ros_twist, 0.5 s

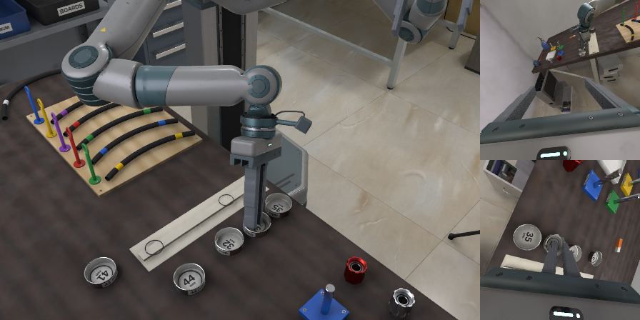R 634 -470 28, 35 -33 -87, 32 -84 45, 13. L 579 71 250, 45 -76 -47, -89 -32 -33, 128. Camera 1058 -833 687, -59 46 -67, 61 79 0

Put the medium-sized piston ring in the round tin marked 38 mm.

right_twist: {linear: {x: -0.019, y: 0.006, z: 0.108}, angular: {x: 0.14, y: 0.04, z: 0.02}}
right_gripper: {position: 0.013}
left_twist: {linear: {x: 0.000, y: 0.000, z: 0.000}, angular: {x: 0.00, y: 0.00, z: 0.00}}
left_gripper: {position: 0.128}
